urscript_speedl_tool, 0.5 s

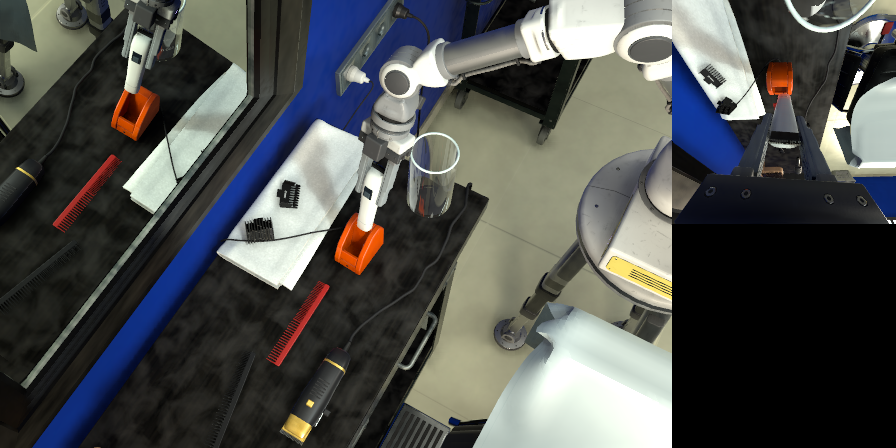R 10 1121 651, -22 93 -29, 76 -3 -65, 34. Camera 1321, -4 88 47, 100 5 0

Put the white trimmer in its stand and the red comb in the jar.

speedl(in_tool([0.011, -0.014, 0.015, -0.01, -0.04, -0.13]), a=5)
rq_move(171)
